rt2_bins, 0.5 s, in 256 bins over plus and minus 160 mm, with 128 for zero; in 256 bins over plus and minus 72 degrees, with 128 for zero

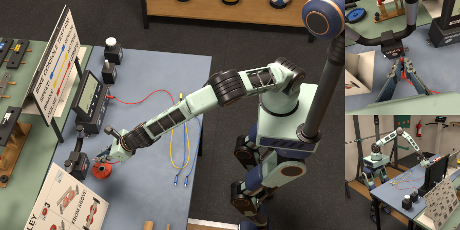R 679 290 80, 68 -1 -74, 1 -100 2, 11. Base. Camera 207 1069 1523, 13 -57 -81, -99 -17 -4

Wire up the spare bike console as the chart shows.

0 143 145 114 128 128 128 255 128 128 128
